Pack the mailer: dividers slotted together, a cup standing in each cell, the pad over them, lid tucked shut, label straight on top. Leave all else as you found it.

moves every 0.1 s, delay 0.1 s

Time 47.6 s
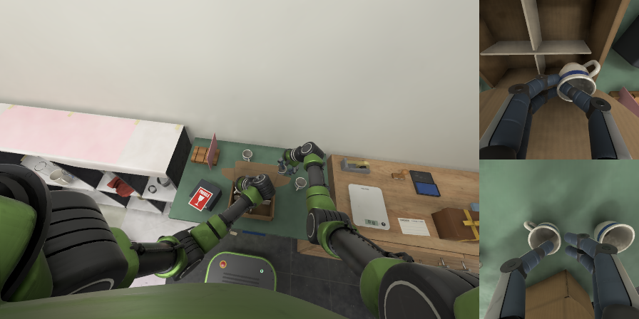C559 R559730368500600500579500439016t500483645i512516647m488516646e560644277 L505722339505595530403496526000t500507644i512493645m488494646e456654261

L499531499
L499521499
hold
L499504499
hold
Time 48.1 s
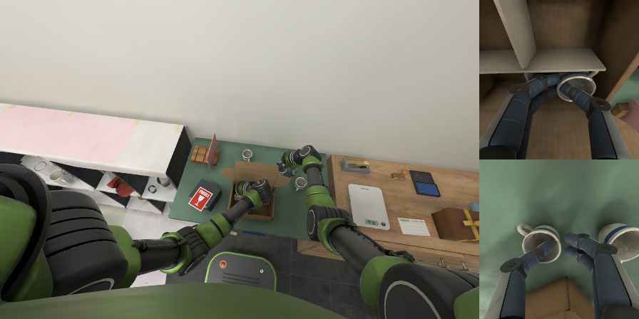C559 R559733368500600500579500439016t500483645i512516647m488516646e561644278 L505732339504595530403496526000t500507644i512493645m488494646e458654263

hold
hold
Rt500505500i500495500m500495500 Lt500492497i500507498m500507497
Lt500499500i500501500m500501500
Rt500505500i500495500m500495500 Lt500501500i500499500m500498500
Rt500505500i500495500m500495500 Lt500502500i500497500m500497500
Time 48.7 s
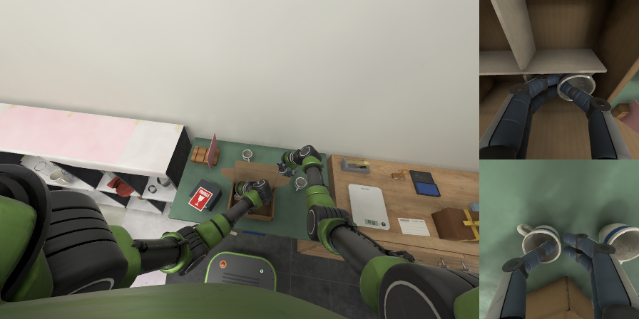C559 R559733368500600500579500439009t500486645i512513647m488513647e561644278 L505732339504595530403496526000t500508645i512493646m488494646e458654263

Rt500505500i500495500m500495500 Lt500502499i500498499
Rt500505500i500495500m500495500
Rt500503500i500497500m500498500
Rt500505497i500496498m500497498
Rt500511494i500491495m500492496
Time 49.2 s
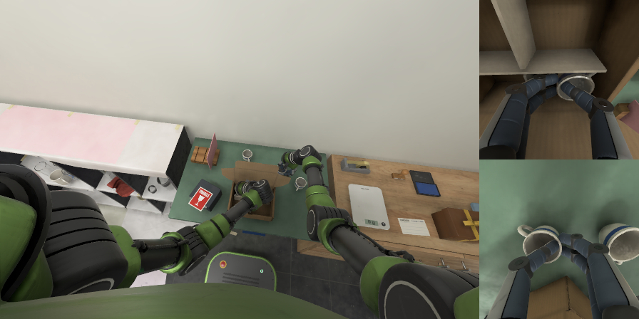C559 R559733368500600500579500439000t500492646i512508647m488507647e561644278 L505732339504595530403496526003t500511644i512490645m488491646e459654263

Rt500517490i500486492m500487493 Lt500499500
R499493500i500487493 L500494499
R499482499t500510495i500491496m500491496 L500483499
R503469494m500492497 L497471498501498499500
R511460484500499499500 L491461497502495497500
